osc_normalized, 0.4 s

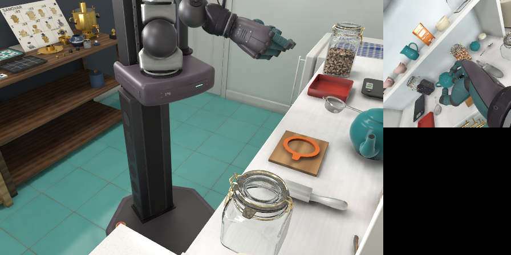R 425 160 318, 15 95 -26, 97 -20 -17, 22, tips 16 21 106, 17 72 108, 6 44 74, -10 40 66, -21 39 59. Base. Camera 929 -455 543, -70 47 -54, 55 83 0

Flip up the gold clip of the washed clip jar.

[0.073, -0.091, -0.055, -0.045, 0.022, -0.083, 0.55, 0.000, 0.000, 0.000, 0.000, 0.000, 0.000, 0.000, 0.000, 0.000, 0.000, 0.000, 0.000, 0.000, 0.000, 0.000, -0.002, 0.005, 0.000]
